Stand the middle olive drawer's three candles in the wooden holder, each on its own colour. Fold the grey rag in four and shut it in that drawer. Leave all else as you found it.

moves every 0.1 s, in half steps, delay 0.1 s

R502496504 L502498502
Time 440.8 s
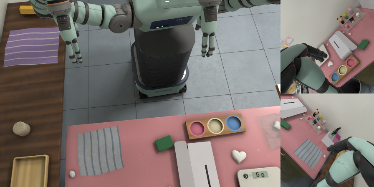C568 R443648350500600500515500401081t513490603i518589604m503590605e404659405 L540647353500600500485500599081t513510603i518411604m503410605e602635393

R502488506e501488510 L502488506e501482518
R501470510498500500500e501460532 L501470512498500500500e502446550
R501452516e502434552 L501450514e499424560
R501446514e507418561 L501444512e496424550
R502456504e513414559 L504454502e495436534
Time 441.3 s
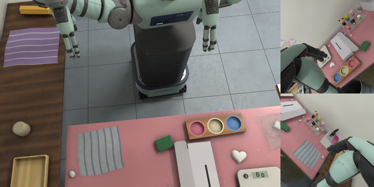C568 R443638352500600499515499401081t513490603i518589604m503590605e405646416 L539638356501600499485501599081t513510603i518411604m503410605e601620406

R503472492e514422551 L505472490e498450520
R503490484e515444537 L505492486e499472508
R503502488502500500500e513474519 L503502490502500502500e500492500
Re506496504
hold
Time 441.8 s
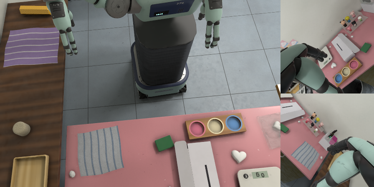C568 R443636350500600501515501401081t513490603i518589604m503590605e408633425 L540636353500600501485499599081t513510603i518411604m503410605e601613409

hold
hold
B500505504
B500518515
B500533527
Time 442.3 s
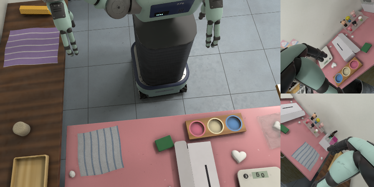C568 R447636349501600500517500401081t513490603i518589604m503590605e412633423 L543635354501600500483500599081t513510603i518411604m503410605e606613411

B501540532
L519498506 B501537530
R497496504 B500525521
hold
hold
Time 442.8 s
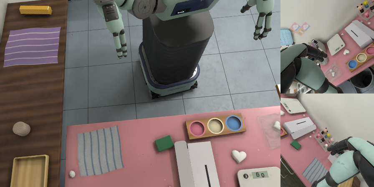C568 R477635347499600500525500403081t513490603i518589604m503590605e431634417 L573635360499600500475500597081t513510603i518411604m503410605e625612421

hold
hold
hold
hold
hold
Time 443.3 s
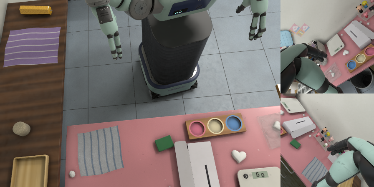C568 R475635346500600500525500403081t513490603i518589604m503590605e431633417 L571636359499600500475500597081t513510603i518411604m503410605e625613421

hold
hold
hold
R508528500500504502500t500504501i500496501m500496500
R511562494500506502500t500510501i500490501m500490500
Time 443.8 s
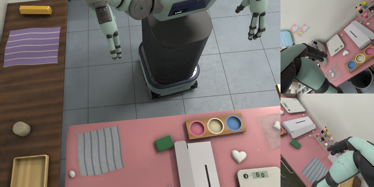C568 R474638346500600500524501403081t513490603i518588605m503589605e430634416 L570635359500600500475500597081t513510603i518411604m503410605e625613421

R510582490500508502500t500511501i500488501m500488500
R510594490500510502500t500513500i500488500m500488500
R512600490499510504500t500511500i500489500m500488500
R514600490499510504500t500511500i500489500m500488500
R514598490500510502500t500512500i500489500m500488500
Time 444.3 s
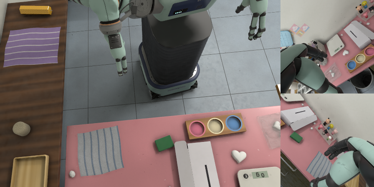C568 R477665342497600500515501401050t513508605i518570606m503570605e424644414 L570635359500600500475500597081t513510603i518411604m503410605e625613421

R512598488500510502500t500506500i500498500m500499500
R510600488499510504500t501517497i500491498m500496499
R510600488500510502500t500501500i500497500m500497500
R512600488500510502500t500505499i500494499m500496499
R513600486500510502500t501515496i500487497m500491498
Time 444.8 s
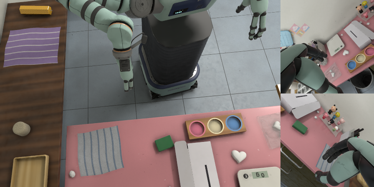C568 R481694338495600501505501400030t513519604i518561605m504563605e423646408 L570635359500600500475500597081t513510603i518411604m503410605e625613421

R513598486499510504500t500498500i500501500m500499500
R512600488499510504500
R510600492498508502500
R509600494496504499500
R509600498492500499500t500498501e498566465
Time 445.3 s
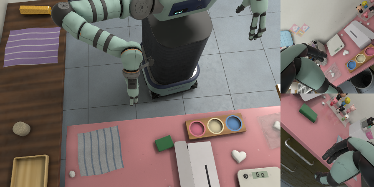C568 R484723334493600501498500400031t513518604i518561605m503562605e422664393 L570635359500600500475500597081t513510603i518411604m503410605e625612421

R506602501490498498500
R504600503489494496500
R503602505487492493500
R501602506485490493500
R501602504483488493500
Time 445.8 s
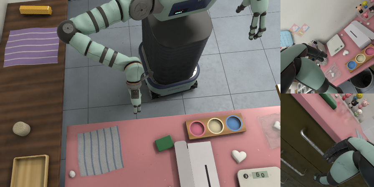C568 R485752334499599490504490401032t513517605i518561605m503562605e421682390 L570635359500600500475500597081t513510603i518411604m503410605e625613421

R501602496481490494500
R503602486478494496500
R507598475476496498500e519606510
R508596467476500499500
R507592461476502499500
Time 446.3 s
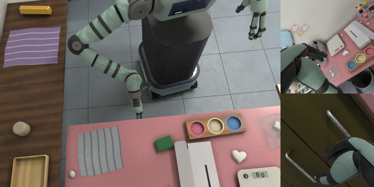C568 R487780329504596471509471405032t513517605i518561605m503562605e424709393 L570635359500600500475500597081t513510603i518411604m503410605e625613421

R508588459475502501500
R505578462481502503500e548578503
R504564470487502502500e544556494
R501552474
R498544477
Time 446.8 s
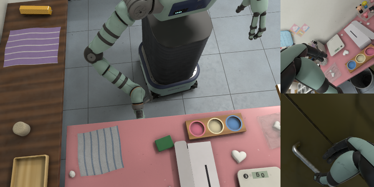C568 R490801319504591458509458410032t513517605i518561605m503562605e435728394 L570635359500600500475500597081t513510603i518411604m503410605e625613421

R497536481
R499530484
R500516490
hold
R498498500500502500500
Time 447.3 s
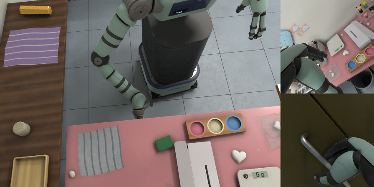C568 R490808316504591458508458410031t513517605i518561605m504560605e440733393 L570635360500600500475500597081t513510603i518411604m503410605e625613421

Rm500502501
Rt500504500i500498500m500499501
R500496500t500506500i500496501m500496501
Ri500496500m500495500
R499496504t500505500i500495500m500494500
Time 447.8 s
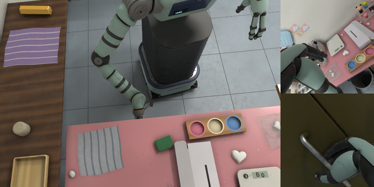C568 R489808315504591458508458410024t513522605i518558606m504557606e440733393 L570635359500600500475500597081t513510603i518411604m503410605e625613421

Rt500505500i500494500m500494500
R499494504i500495500m500495500
R501494504t500505500i500495500m500494500
R501496504t500505500i500494500m500494500
R500496508t500505500i500494500m500494500
